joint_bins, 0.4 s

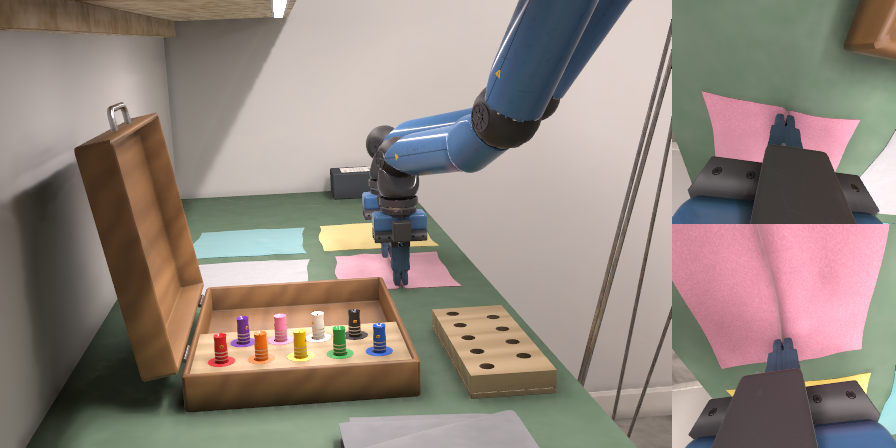R joints 4 27 52 0 -79 -124, 579 -256 16, 0 -1 -100, 87 50 0, 2. L joints -37 26 53 0 -79 156, 480 -81 16, 0 0 -100, 87 49 0, 2. Torso joints 800. Base. Camera -75 1259 449, 44 -87 -22, -89 -45 -4

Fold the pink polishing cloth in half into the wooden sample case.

128 123 153 128 108 128 10 128 123 154 128 107 128 0 128 128 128 128
